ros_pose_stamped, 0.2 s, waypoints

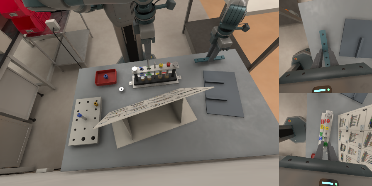R 591 -34 224, 0 0 -100, 97 -25 0, 16. L 596 349 36, -1 0 -100, 97 -25 -1, 23. Camera 992 -161 659, -47 6 -88, 32 94 -10
right_pose: {position: {x: 0.5909, y: -0.0340, z: 0.2244}, orientation: {x: 0.791, y: 0.612, z: 0.000, w: 0.001}}
right_gripper: {position: 0.0164}
left_pose: {position: {x: 0.5958, y: 0.3493, z: 0.0361}, orientation: {x: -0.791, y: -0.612, z: 0.002, w: 0.002}}
left_gripper: {position: 0.0235}

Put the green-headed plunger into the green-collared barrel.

right_pose: {position: {x: 0.5907, y: -0.0348, z: 0.2156}, orientation: {x: 0.791, y: 0.612, z: 0.001, w: 0.001}}
right_gripper: {position: 0.0003}
left_pose: {position: {x: 0.5959, y: 0.3493, z: 0.0363}, orientation: {x: -0.791, y: -0.612, z: 0.002, w: 0.002}}
left_gripper: {position: 0.0132}
